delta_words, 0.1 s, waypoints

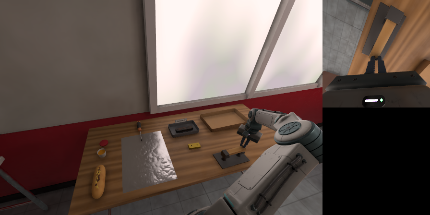R 502 666 553, -1 100 -2, -71 1 71, 9. Base. Camera 768, 0 57 82, 100 0 0

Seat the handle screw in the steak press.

R up 1 cw 33 tipright 1 close 9 B500500500
